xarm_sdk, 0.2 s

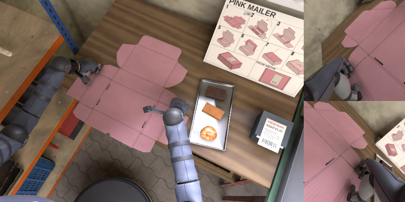R 598 -110 -1, -12 -2 -99, 98 18 -12, 25, tips 16 19 106, 16 74 107, 6 44 74, -10 40 66, -22 39 60. L 601 309 -1, -12 2 -99, -98 17 12, 25, tips 16 -19 106, 16 -75 108, 6 -43 75, -10 -40 66, -21 -39 60. Base. Camera 289 -228 981, 31 22 -93, 46 -89 -6
right.set_servo_cartesian([598.4, -110.4, -1.5, -173.2, 0.0, 100.3])
right.set_gripper_position(223)
right.move_thumb(15.8, 18.5, 106.3)
right.move_index(16.5, 73.8, 107.1)
right.move_middle(6.1, 43.5, 74.3)
right.move_ring(-10.2, 40.3, 66.5)
right.move_little(-21.7, 39.1, 59.8)
left.set_servo_cartesian([600.9, 308.7, -0.8, 173.1, -0.1, -100.0])
left.set_gripper_position(223)
left.move_thumb(16.2, -18.8, 106.3)
left.move_index(16.4, -74.6, 107.5)
left.move_middle(6.1, -43.4, 74.7)
left.move_ring(-9.8, -40.1, 66.4)
left.move_little(-20.8, -39.3, 59.6)
base.move(0.0, 0.0, 0.0)

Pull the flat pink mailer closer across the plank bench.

right.set_servo_cartesian([605.1, -110.5, 10.9, -173.4, 0.0, 100.8])
right.set_gripper_position(237)
right.move_thumb(16.0, 19.0, 106.8)
right.move_index(15.7, 76.1, 108.2)
right.move_middle(6.1, 43.2, 74.6)
right.move_ring(-10.3, 39.7, 66.4)
right.move_little(-21.2, 38.3, 59.9)
left.set_servo_cartesian([607.5, 308.1, 11.1, 173.3, -0.1, -100.5])
left.set_gripper_position(228)
left.move_thumb(16.3, -18.9, 106.2)
left.move_index(16.2, -75.6, 107.2)
left.move_middle(6.1, -43.2, 74.7)
left.move_ring(-9.9, -40.5, 66.4)
left.move_little(-21.3, -39.4, 59.6)
